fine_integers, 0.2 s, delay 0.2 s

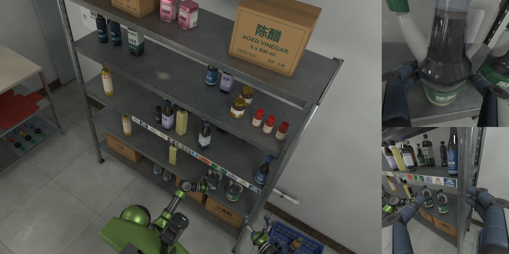R 502 -244 978, 85 52 -9, 52 -85 0, 78, tips 0 -48 145, 12 47 147, -12 47 146. L 736 118 702, 92 -17 -35, -19 -98 0, 75, tips 0 44 145, 12 -48 147, -12 -48 146. Base. Camera -338 -241 2442, 59 32 -74, 55 -83 8
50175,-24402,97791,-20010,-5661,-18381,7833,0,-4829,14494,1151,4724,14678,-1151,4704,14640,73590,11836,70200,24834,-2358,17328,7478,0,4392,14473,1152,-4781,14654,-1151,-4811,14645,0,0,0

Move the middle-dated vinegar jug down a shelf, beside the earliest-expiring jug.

50146,-24404,97810,-19998,-5659,-18386,7863,0,-4778,14493,1151,4765,14675,-1151,4817,14636,75178,11419,68907,24799,-2353,17360,5978,0,624,13509,1152,-1482,14146,-1152,-1608,14160,7,-14,-1
